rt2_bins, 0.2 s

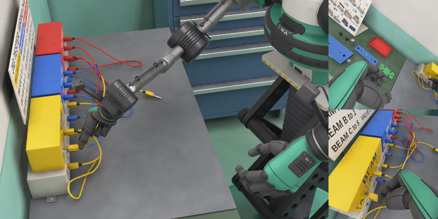R 643 -121 118, 60 7 -80, -29 -91 -30, 0, tips 12 40 126, 17 49 125, 6 44 68, -10 41 61, -21 40 55. L 418 305 320, 15 -81 -56, -82 -42 40, 25, tips 15 -26 124, 21 -67 126, 4 -67 125, -12 -68 122, -27 -69 109. Base. Camera 805 795 939, -32 -71 -62, -90 43 -3

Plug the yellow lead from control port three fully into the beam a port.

0 131 127 128 128 128 128 255 128 128 128 128 128 128 128 128 128 128 128 128 128 128 128 128 128 128 128 128 128 187 128 128 128 128 128 128 128 128 128 128 128 128 128 128 128 128 128 128
